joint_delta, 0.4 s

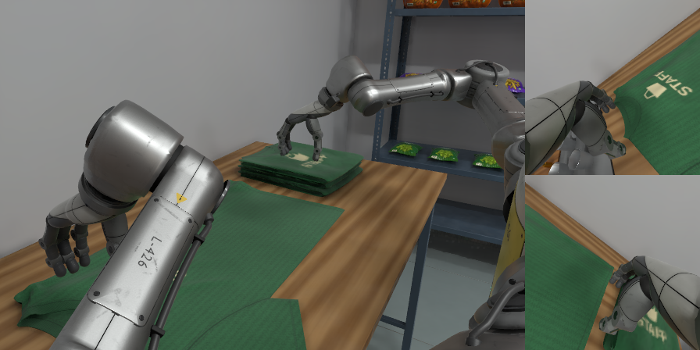R joints 81 91 -68 129 70 -67 64, 602 -335 153, 4 0 -100, 100 0 4, 71, tips 11 7 134, 25 94 135, 7 95 135, -11 95 131. L joints 60 74 -36 131 65 -90 66, 599 283 155, 4 0 -100, -100 -1 -4, 71, tips 11 -7 134, 25 -94 136, 7 -94 135, -12 -95 132. Torso joints 524. Base. Camera 164 565 475, 49 -80 -36, -85 -52 0

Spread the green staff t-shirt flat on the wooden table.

R496524507532507499511501t500500500i500500500m500500500r500501500 L490517513531517495516501t500500500i500500500m500500500r500500500 B500500500
